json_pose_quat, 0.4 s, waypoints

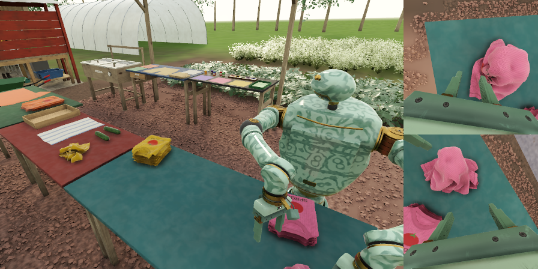R 659 -47 197, 17 6 -98, 89 -44 13, 80. L 685 178 105, 30 -17 -94, -36 -93 6, 40. Base. Camera 1129 46 786, -71 -52 -48, -58 81 -2
{"right": {"position": [0.659, -0.047, 0.197], "rotation": [0.019, 0.843, 0.531, 0.088], "gripper": 0.080}, "left": {"position": [0.685, 0.178, 0.105], "rotation": [0.060, 0.969, -0.177, 0.164], "gripper": 0.040}, "base": [0.000, 0.000, 0.000]}

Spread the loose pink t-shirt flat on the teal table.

{"left": {"position": [0.689, 0.168, 0.068]}}
